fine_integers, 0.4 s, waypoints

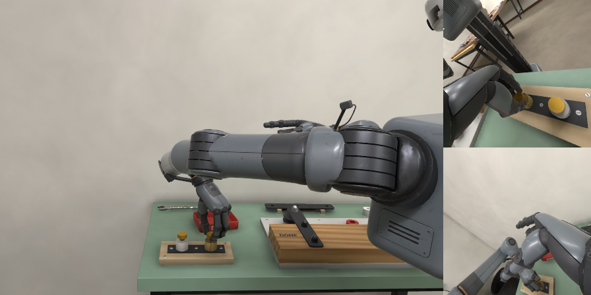R 483 66 356, 37 92 -16, 93 -37 0, 71, tips 17 -13 122, 29 105 124, 6 44 75, -13 40 67. L 557 205 70, 2 -1 -100, 97 23 2, 17, tips 17 -29 123, 25 -64 124, 6 -62 124, -13 -41 57. Base. Camera -294 729 571, 82 -52 -25, -53 -85 5
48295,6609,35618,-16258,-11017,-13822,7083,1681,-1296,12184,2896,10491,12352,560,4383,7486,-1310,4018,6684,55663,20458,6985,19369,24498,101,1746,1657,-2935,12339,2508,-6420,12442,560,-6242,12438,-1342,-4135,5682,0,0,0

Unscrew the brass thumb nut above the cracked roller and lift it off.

48242,6640,35636,-16256,-11020,-13831,7081,1682,-1267,12195,2906,10496,12349,560,4339,7507,-1292,4020,6672,55516,20650,7092,7235,30365,57,187,1981,-5160,11592,2409,-5292,12116,560,-5311,12015,-1339,-4273,5640,-2,0,2
